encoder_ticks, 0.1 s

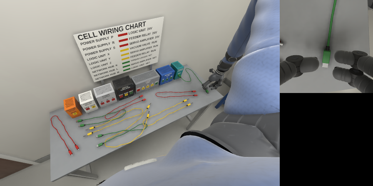R joints -58 133 -34 92 10 19 -128, 464 -864 43, 0 1 -100, -25 -97 -1, 22, tips 0 -23 159, 15 22 160, -15 21 160. Torso joints 838. Base. Head -26 52. Camera 123 -43 827, 56 -27 -79, -44 -90 0
1385,3556,1660,3099,2159,2262,591,22,0,-23,159,15,22,160,-15,21,160,838,0,0,2048,1754,2634

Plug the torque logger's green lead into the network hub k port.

1377,3513,1725,3078,2081,2258,575,22,0,-23,159,15,22,160,-15,22,160,840,0,0,2048,1753,2634
